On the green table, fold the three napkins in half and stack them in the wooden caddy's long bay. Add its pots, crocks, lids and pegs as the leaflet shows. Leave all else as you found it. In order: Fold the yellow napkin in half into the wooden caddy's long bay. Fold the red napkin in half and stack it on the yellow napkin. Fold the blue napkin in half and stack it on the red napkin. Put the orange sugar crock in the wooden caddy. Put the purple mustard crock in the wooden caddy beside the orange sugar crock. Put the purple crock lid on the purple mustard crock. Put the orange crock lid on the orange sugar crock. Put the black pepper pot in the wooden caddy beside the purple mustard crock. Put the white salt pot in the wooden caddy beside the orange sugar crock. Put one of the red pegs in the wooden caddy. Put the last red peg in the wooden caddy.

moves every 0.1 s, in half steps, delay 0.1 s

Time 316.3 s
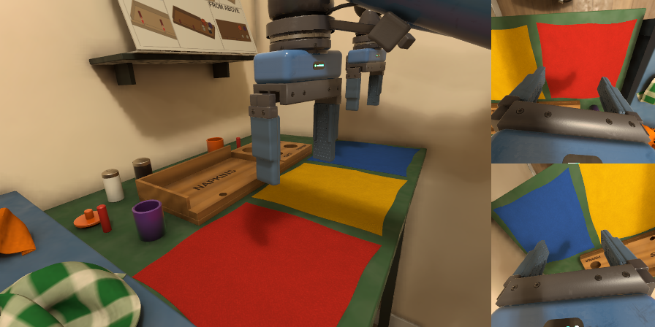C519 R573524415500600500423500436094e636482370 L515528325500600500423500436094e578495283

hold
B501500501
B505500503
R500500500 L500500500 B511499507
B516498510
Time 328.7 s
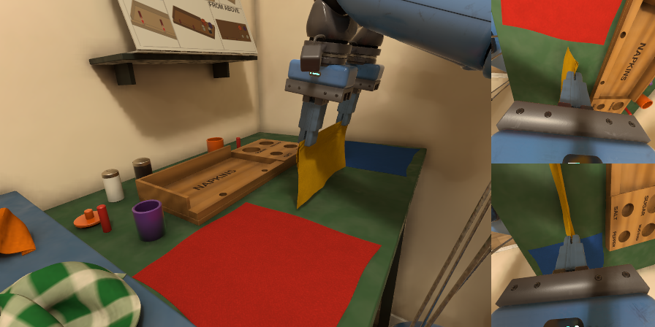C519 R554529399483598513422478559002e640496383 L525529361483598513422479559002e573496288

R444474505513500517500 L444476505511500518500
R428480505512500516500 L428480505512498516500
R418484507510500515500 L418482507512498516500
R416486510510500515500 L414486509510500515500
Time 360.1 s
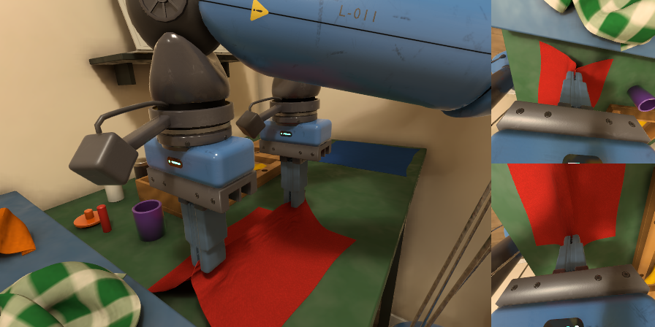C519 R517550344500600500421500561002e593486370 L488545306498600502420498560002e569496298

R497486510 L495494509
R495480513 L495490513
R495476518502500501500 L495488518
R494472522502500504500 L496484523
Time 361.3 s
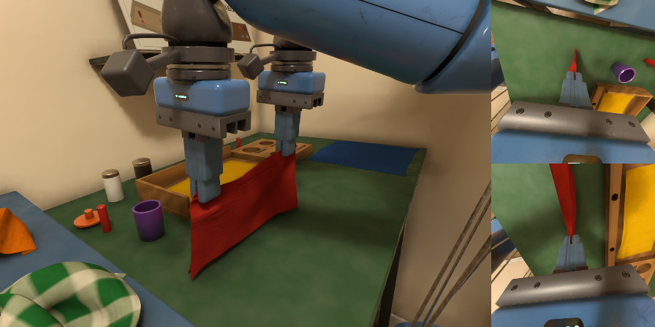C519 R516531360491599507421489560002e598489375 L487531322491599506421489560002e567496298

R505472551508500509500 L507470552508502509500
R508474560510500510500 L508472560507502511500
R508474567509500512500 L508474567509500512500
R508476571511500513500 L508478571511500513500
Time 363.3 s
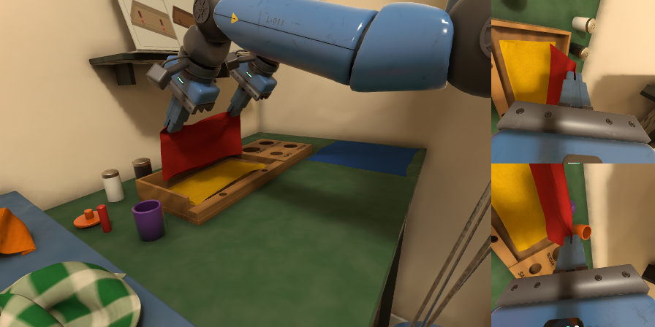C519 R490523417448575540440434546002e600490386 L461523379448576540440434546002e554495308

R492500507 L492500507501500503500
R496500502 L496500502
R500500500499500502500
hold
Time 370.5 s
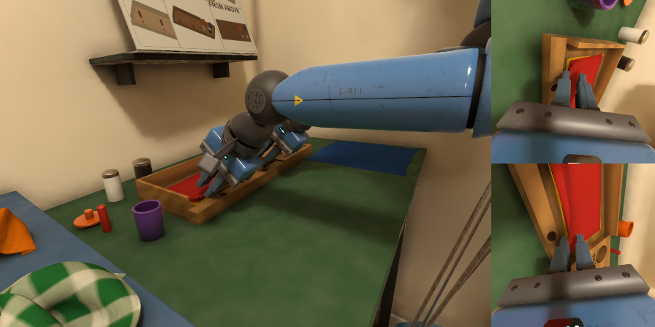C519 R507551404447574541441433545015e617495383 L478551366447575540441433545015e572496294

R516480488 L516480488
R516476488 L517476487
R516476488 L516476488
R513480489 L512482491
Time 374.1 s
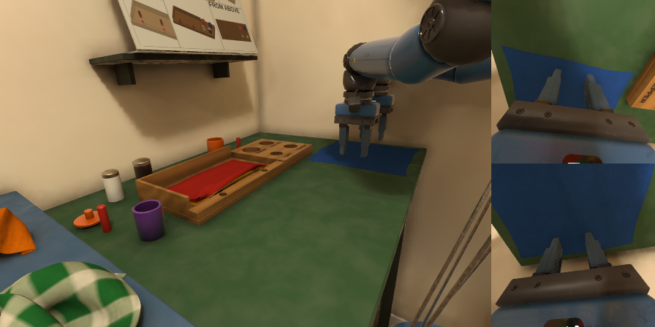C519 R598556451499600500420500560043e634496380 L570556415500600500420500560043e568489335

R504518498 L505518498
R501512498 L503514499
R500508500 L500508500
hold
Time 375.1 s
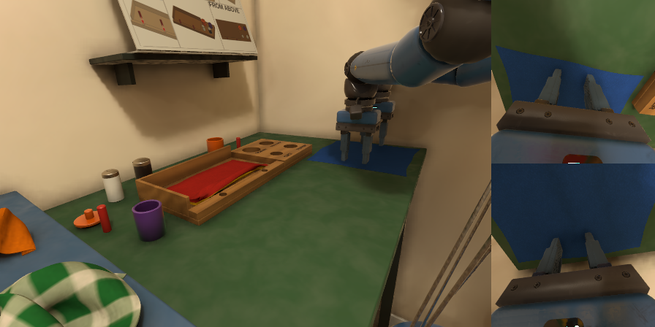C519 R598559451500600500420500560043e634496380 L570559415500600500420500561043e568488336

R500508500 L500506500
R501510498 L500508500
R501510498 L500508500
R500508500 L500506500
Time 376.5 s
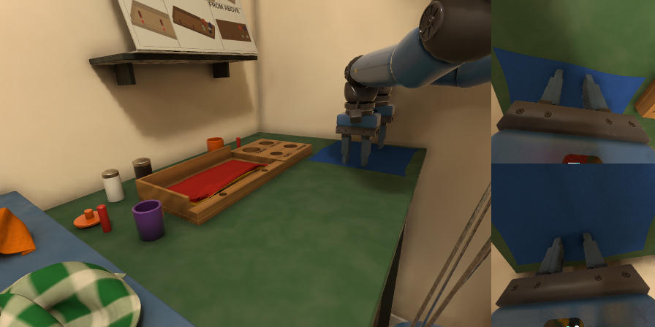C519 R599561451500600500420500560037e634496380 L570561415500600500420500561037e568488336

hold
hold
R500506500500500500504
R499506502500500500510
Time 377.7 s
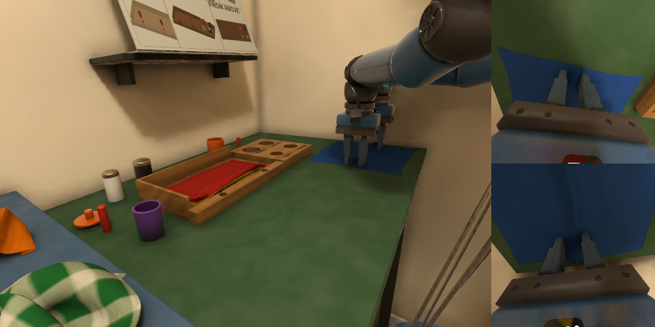C519 R599561451500600500420500560032e634496380 L570561415500600500420500561025e568488336

hold
hold
hold
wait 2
R499506502500500500494 L500506500500500500493
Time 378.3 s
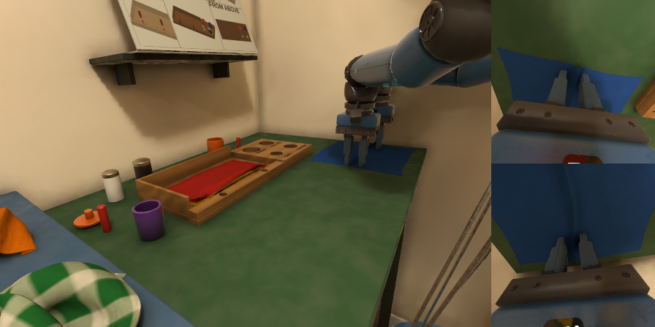C519 R599561451500600500420500560024e634496380 L570561415500600500420500561025e568488336

hold
hold
hold
R499506502500500500493 L498506499500500500494
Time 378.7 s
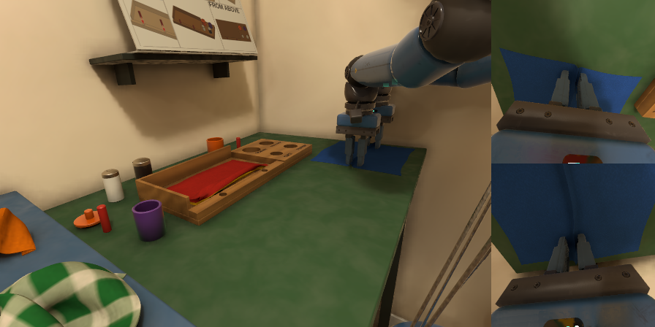C519 R599561451500600500420500560019e634496380 L570561415500600500420500561018e568488336

hold
hold
hold
R500504500500502500495 L498506499500500500495
hold
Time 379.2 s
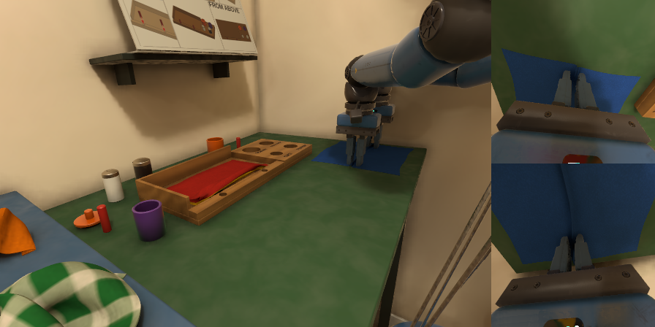C519 R599561451500600500420500560007e634496380 L570561415500600500420500561007e568488336

R500506500500500500500
hold
R500504500500500500495 L500506500498500499495
hold
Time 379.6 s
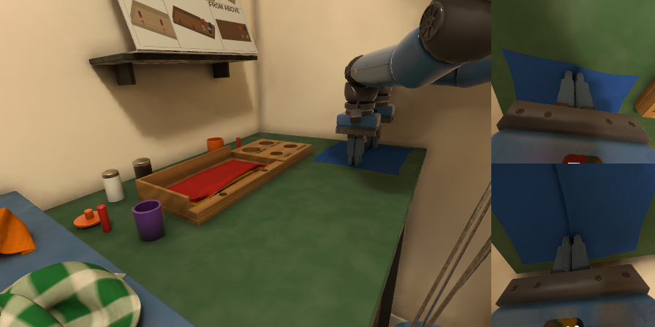C519 R598561451500600500420500561002e634496380 L570561415500600500420500561002e568488337

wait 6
L501504498
R500502500
R500500500 L501500498
R500494500 L502496497
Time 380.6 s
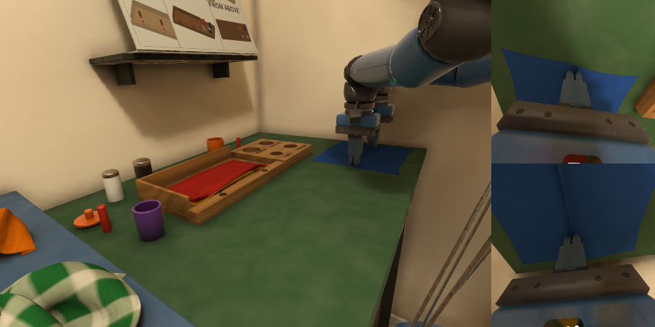C519 R598561451500600500420500561002e634496380 L570561415500600500420500561002e568488336

R500486500 L501488498
R499480502 L501482498
R497476501 L501476498
R497470501 L501470498
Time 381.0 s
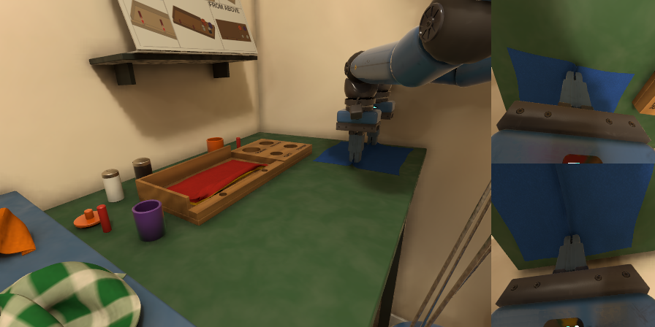C519 R598558451500600500420500561002e634496380 L570558415500600500420500561002e568488336

R500462500 L498464499
R500458500 L497460501
R497456501 L497456501
R496454500 L497452501
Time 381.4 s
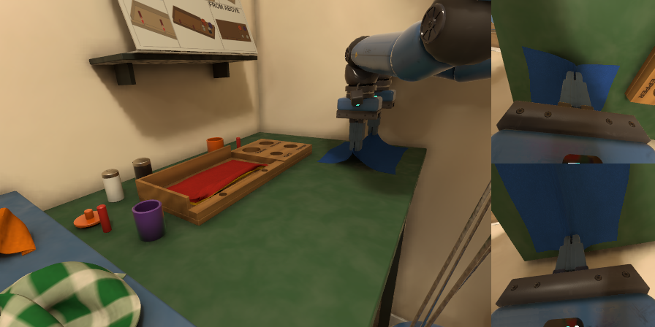C519 R598550451500600500420500561002e634496380 L570550415500600500420500561002e568489335

R493452501502500501500 L493450501502500501500
R489450499502500504500 L488450498502500504500
R480448495503500506500 L480450495503500506500
R472446493505500507500 L472448493505500507500
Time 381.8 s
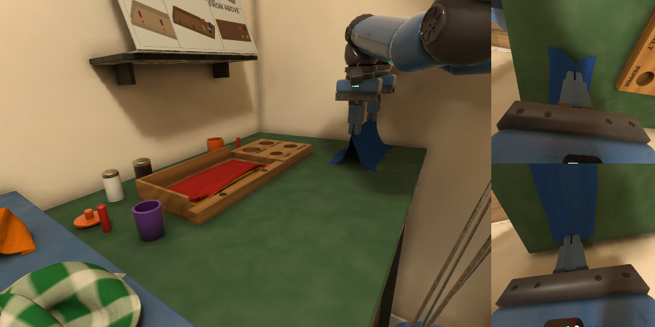C519 R595537451497600502421496561002e634496381 L567537414498600502420497561002e567489334

R466450490507500508500 L466450490507500508500
R463458488507500508500 L463458488506500510500
R458468481506500510500 L457468483506500510500
R452474475506500510500 L452472475506500510500
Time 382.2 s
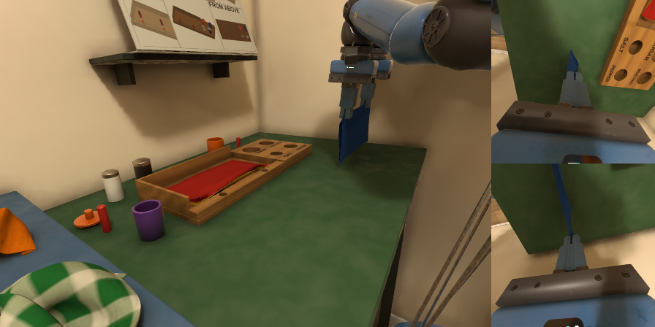C519 R588528449492599507421489560002e634496382 L560528412492599506421490560002e566490332

R446476465507500508500 L445476467508500509500
R438476456508500509500 L437478457508500509500
R430480449507500511500 L430480449506500510500
R427482447507500511500 L428482445506500510500
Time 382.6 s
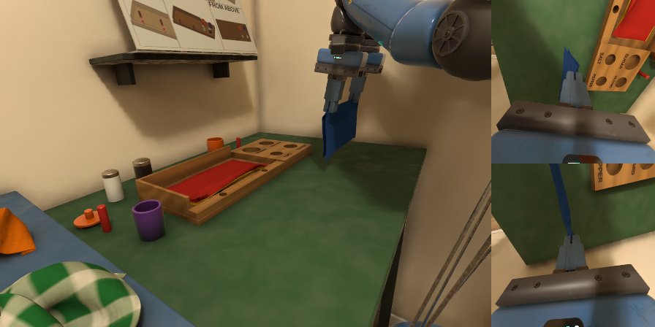C519 R575523440485598513422481559002e635496381 L547523404485598512422481560002e564493324

R425486446507500511500 L425486446507500511500
R424490448505498512500 L424490448507500511500
R425492450505498512500 L425494450507500511500
R425496453507500511500 L425496453507500511500
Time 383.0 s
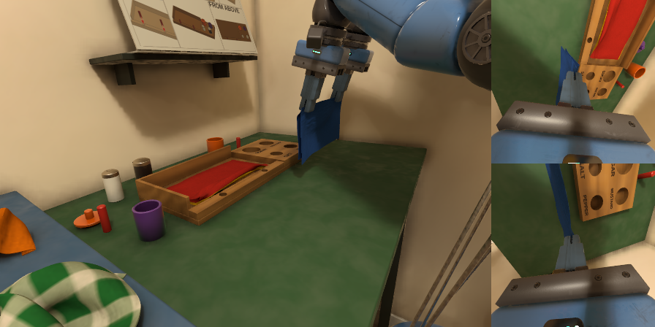C519 R558520429477596518424471558002e635496382 L530520392478596518424472558002e563495312

R425498453507500511500 L424498452507498511500
R421498453507500511500 L422498451507498511500
R417498451507500511500 L419498452507500513500
R416500450507500511500 L416498453507500513500
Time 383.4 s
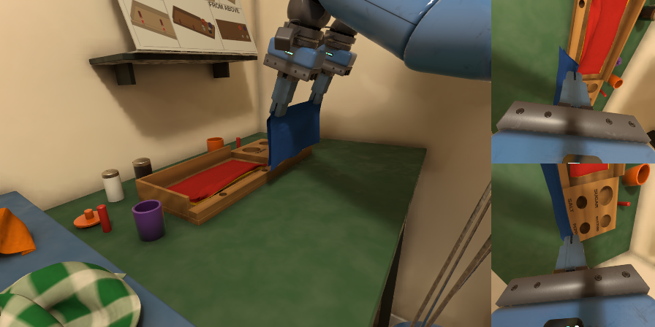C519 R541520418470592524426462556002e630496384 L513520382471593523426463556002e564496304

R416500453507500511500 L417498455507500511500
R418498458507498511500 L419500456507500511500
R421498465507498511500 L421500465507500511500
R427498475507500511500 L425498474507500511500
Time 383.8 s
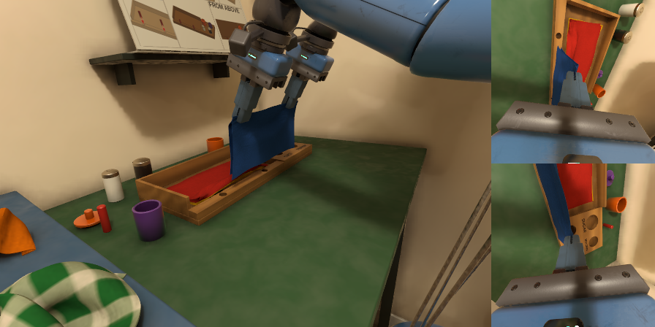C519 R520519407462588530430452553002e618495385 L492520371463588529430453554002e565496299

R433498488507500511500 L433498488507500511500
R439498498506500510500 L441498499507498511500
R445500508506500510500 L445500508507498511500
R447502516507500511500 L447502516507500511500
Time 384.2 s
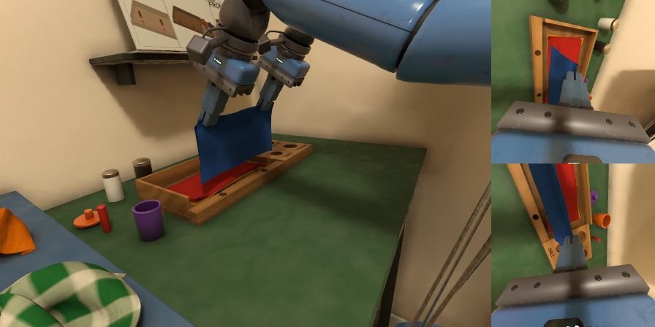C519 R508519406457584534434445551002e611494384 L480520370456584533433445551002e564496301

R446502522507500511500 L446502522508500509500
R447504525507498508500 L445504524507500508500
R449506526507498508500 L448506528507500508500
R452504528507500508500 L453506526507500508500
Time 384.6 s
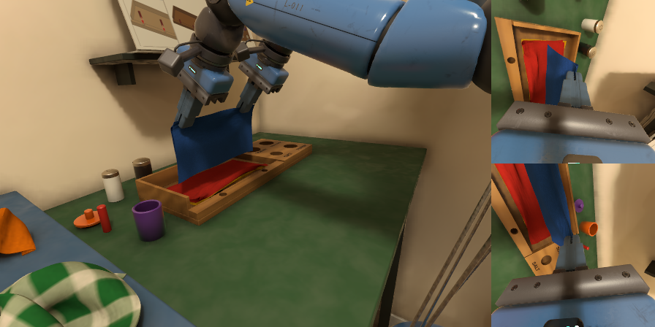C519 R496520411451578538437438547002e604492385 L468521375451579538437438548002e558496305

R461502524505500507500 L461504524505500507500
R471502518503500506500 L470502520503500506500
R480502514 L480500514
R490502510 L488498509
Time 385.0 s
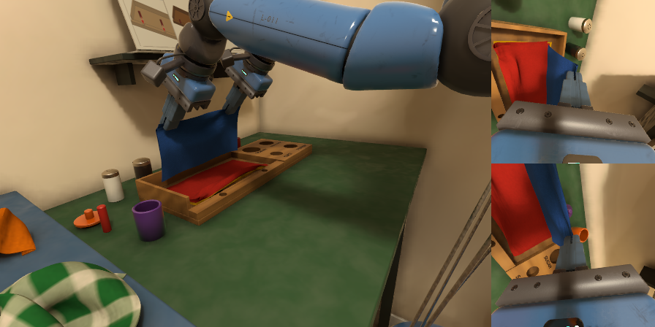C519 R487521416447575540440433545002e597489386 L459522380447575540441434546002e552495309

R495500504502500501500 L496500502502500501500
L500500500
hold
hold
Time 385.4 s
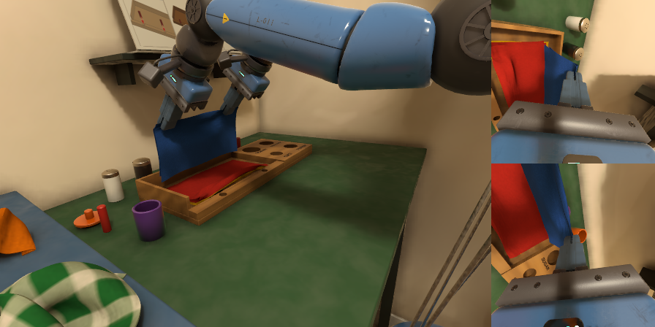C519 R487522417447574541441433544002e597489387 L459522381447574541441433545002e552495309

hold
hold
hold
hold
R500498500
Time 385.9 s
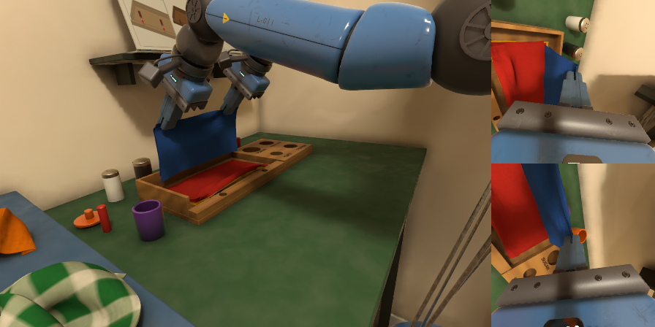C519 R487522417447574541441433545002e597489387 L459522381447574541441433545002e552495309

hold
hold
hold
hold
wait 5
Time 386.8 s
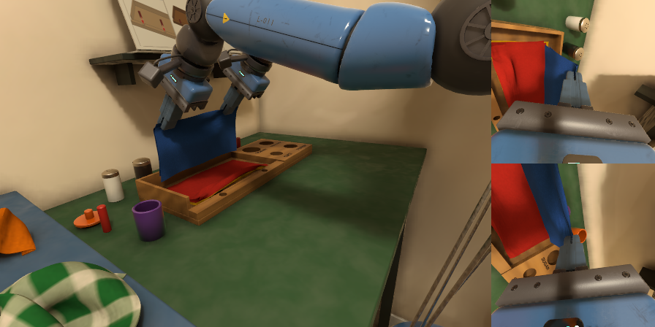C519 R487521417447574541441433545002e597489387 L459522381447574541441433545002e552495309

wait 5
R499500502 L499500502
R495502504 L495502504
R492504507 L492504507
R488506509 L488506509
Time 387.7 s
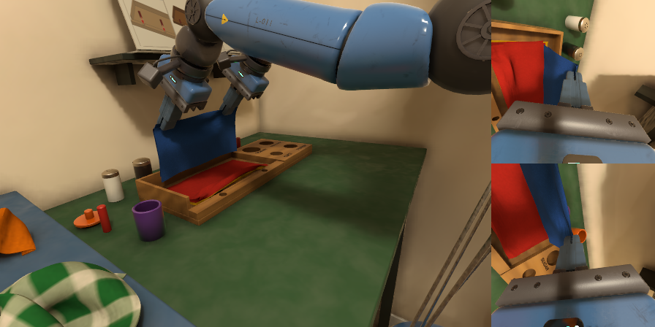C519 R486522418447574541441433545002e596489387 L458522381447574541441433545002e551494310

R486508513 L486508513
R486510513 L486510513
R488510509 L488512509
R491512508 L492512507
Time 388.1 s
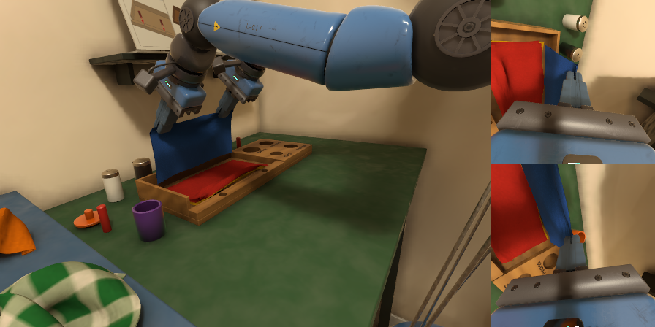C519 R483524420447574541441433545002e594488388 L455524384447575541441433545002e549494312

R493514505 L493512505
R494514503 L495514504
R499514502 L499514502
R503514499 L504514498
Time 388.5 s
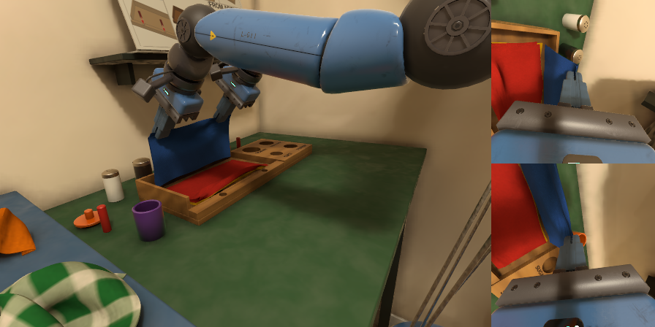C519 R481527421447574541441433545002e592487388 L453528385447574541441433545002e548493313

R508514493 L508514493
R513514489 L513516489
R516516488 L516516488
R519516488 L519516488
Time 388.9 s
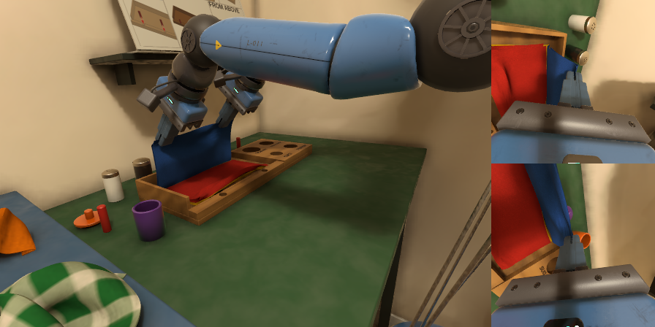C519 R483531420447574541441433545002e593488388 L455531383447574541441433545002e549494311

R520518486 L520518486
R520520486 L520518486
R520520486 L520520486
R520520486 L520520486
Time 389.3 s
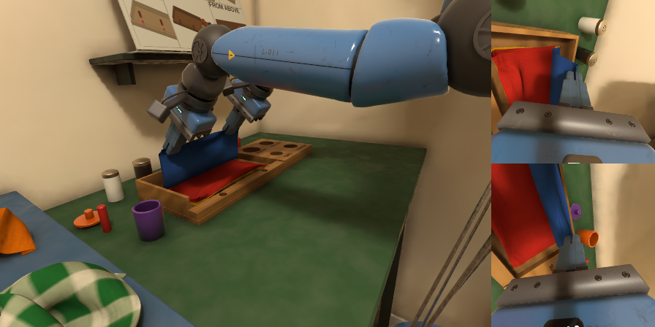C519 R487535417447574541441433545002e598490387 L460535380447574541441433545002e554495308

R521522484 L521522484
R521522484 L521522484
R521522484 L521522484
R521522484 L520522486
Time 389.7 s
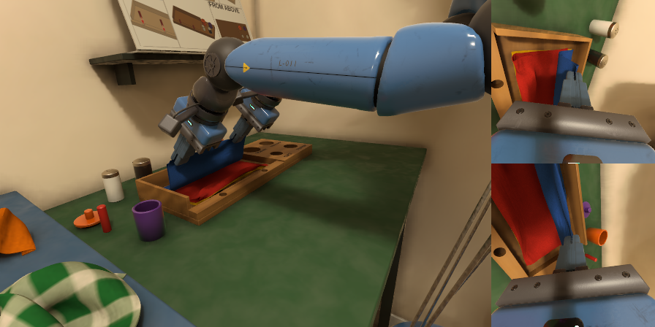C519 R492541413447574541441433544002e603492385 L465541376447574541441433545002e559496304

R521522484 L521522484
R522524485 L521522484
R521522484 L521522484
R521522484 L521522484
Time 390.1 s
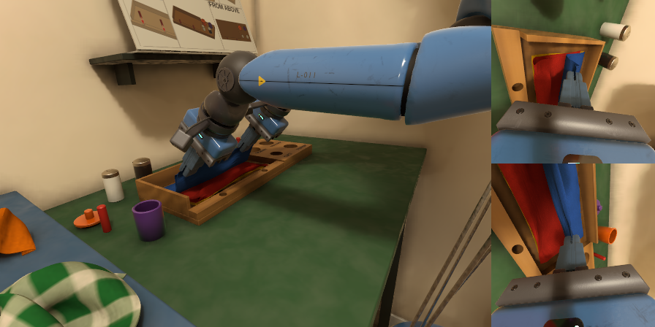C519 R496545410447574541441433545002e607493384 L469545373447574541441433545002e563496301

R520520486 L520520486
R519518488 L519516488
R519516488 L519514488
R516512488 L516514488
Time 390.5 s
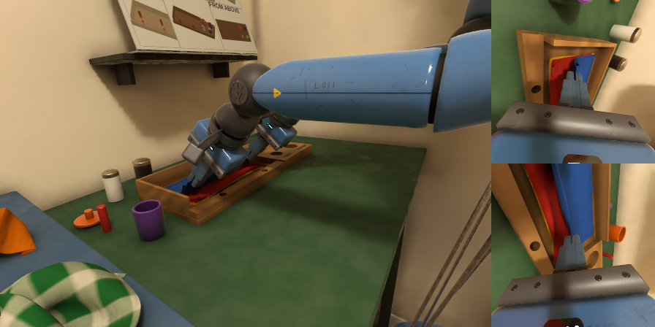C519 R501550406447574541441433545002e611494383 L473550370447574541441433545002e567496298

R512510491 L513512489
R508508493 L509508492
R506506494 L506504494
R505504496 L504504498
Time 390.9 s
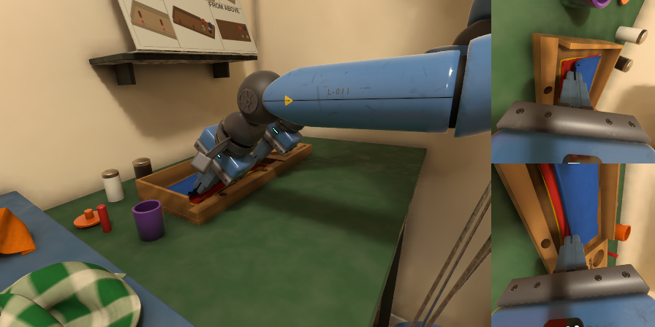C519 R503552405447574541441433545002e613494383 L475552368447574541441433545002e569496296

hold
hold
hold
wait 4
R501496498500500500513 L501494498500500500513
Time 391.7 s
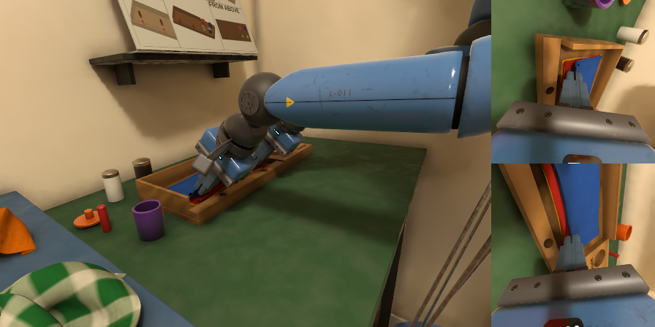C519 R503552405447574541441433545002e613495383 L476552368447574541441433545002e570496296

R503492499 L503492499
R503494499 L503494499
hold
hold
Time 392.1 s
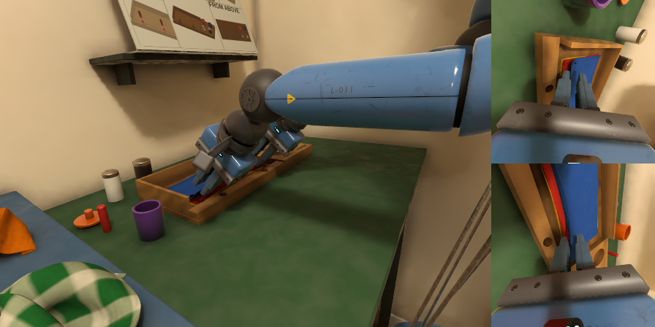C519 R504551404447574541441433545015e614495383 L476551368447574541441433545015e570496296

hold
R501498498 L501500498
R503496499 L502496497
R506492497 L505492496
R508490493 L507490495
R509486492 L511486493
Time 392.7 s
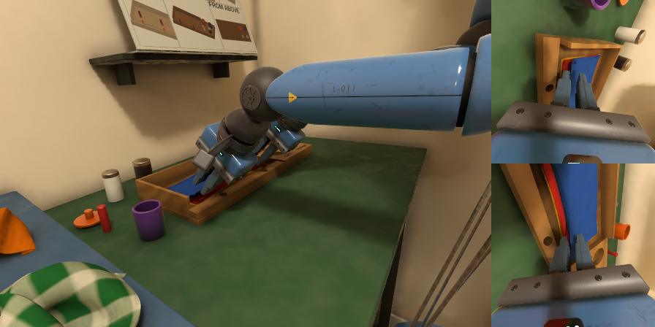C519 R504550404447574541441433545015e615495383 L476550367447574541441433545015e571496295

R511484493 L512484491
R515482490 L514482492
R516480488 L515480490
R516478488 L516476488
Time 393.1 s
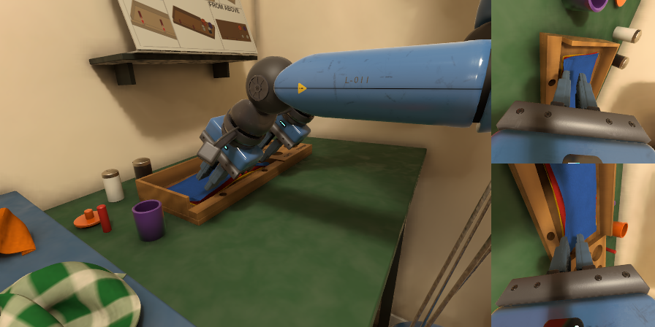C519 R507546402447574541441433545015e619495383 L480547365447574541441433545015e574496292

R516476488 L516476488
R512480491 L513482489
R508486493 L508486493
hold
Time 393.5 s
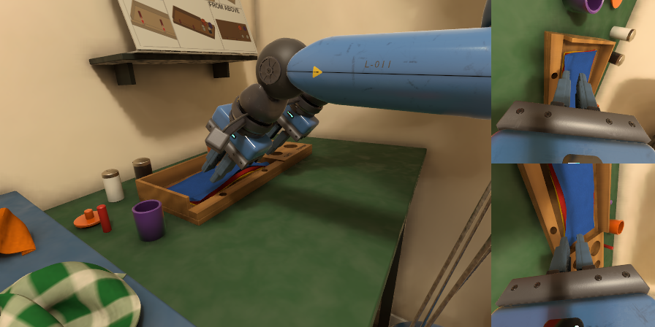C519 R510542399447574541441433545015e621496383 L482542363447574541441433545015e577496290

hold
hold
hold
R502496501501498498500 L501496498501498498500
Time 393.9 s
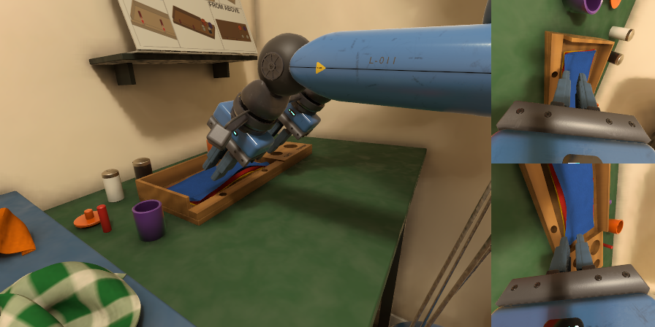C519 R511541399447574541441433545015e622496383 L483542363447574541441433545015e577495290

R502492505504494498504 L501492494503494495503
R503486511507486495500 L499488490507488492500
R505480516510480490508 L498484487509484489507
R504476521512478486500 L497480485511480485500
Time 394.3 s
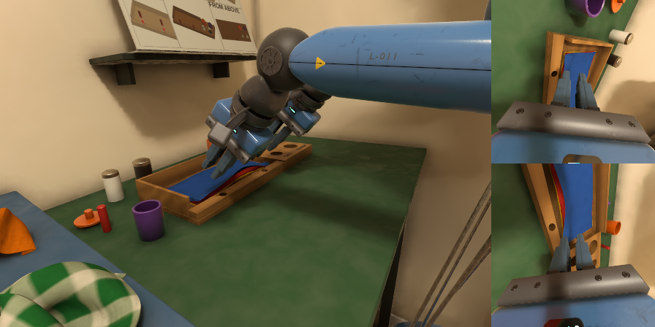C519 R511539401446574540435433537015e623496383 L483540361448575540435435539022e578495290

R503476523515476486511 L494476483514476483503
R502476522517474487500 L494478483514474483500
R501478523517472487504 L494480483512474484503
R500482525514472487500 L492482482512474484500
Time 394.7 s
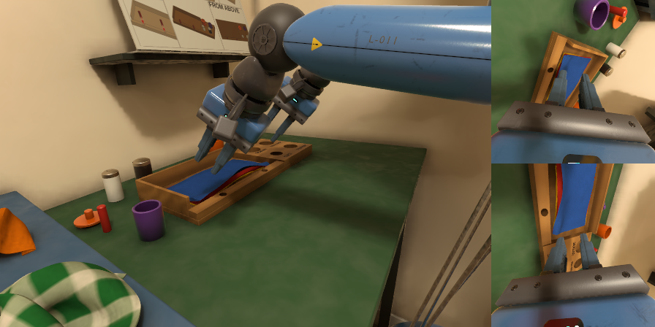C519 R512534405447575538424437519027e623496384 L482535358450578539423440522025e578496291

R498484524514474487504 L489484482512474484504
R495488525516474488500 L490486485511474485500
R493490524516472488505 L488486484511474485503
R491490525516472488500 L488486484511474485500
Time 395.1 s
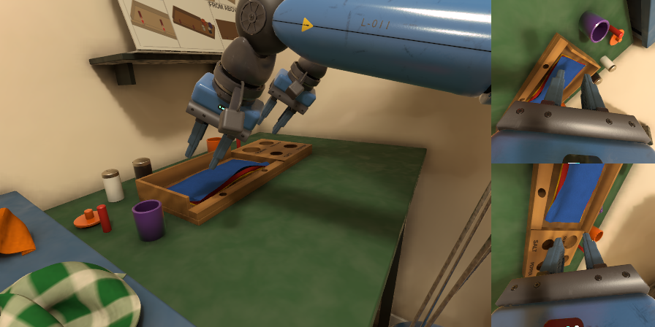C519 R511531410447577536417444495035e622496384 L480532354453580536414449500032e576496293

R490490526518474489505 L488486484511472485504
R490492526519474488500 L488488484511472485500
R489492528517474487504 L488488484511472485503
R486492529516472488500 L487488483510472487500
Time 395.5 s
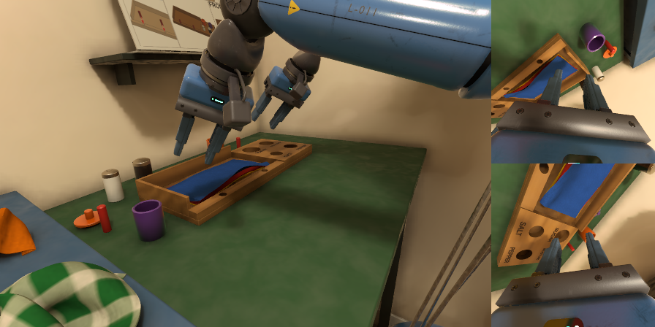C519 R509529416446577535416454471045e619496385 L477529350455583533411460478039e573496295

R486492529516472488505 L486488485510472487504
R484494528516472488500 L485490487511472485500
R482492529516472488504 L486490485511472485503
R481494530516474488500 L486490485510472487500
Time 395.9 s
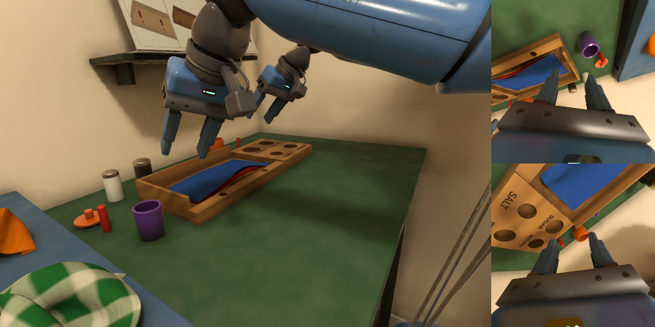C519 R505527423446578532422469446058e613494388 L474526346458586530415474453049e568496297

R480494532515474490505 L483492486510472487504
R477496533515472490500 L483494486508472486500
R475496532518472489505 L483494486508470486503
R475496532518472489500 L482494487508470486500
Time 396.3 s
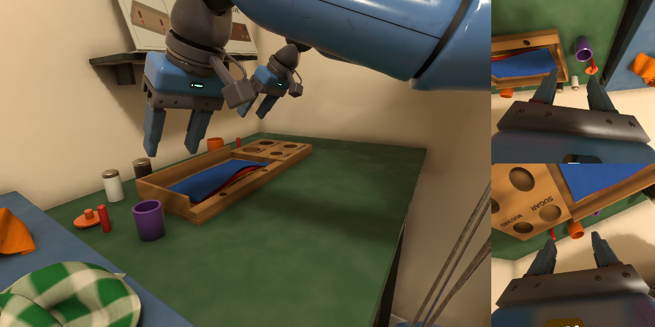C519 R501526430446579530432480429063e609493390 L470525344460588527424485437053e565496299

R475496532515472490503 L482494487507472488503
R473496531514476492500 L484496488506474490500
R476498526513480493500 L484498491506476490500
R485500519510484494500 L488500493504484493500
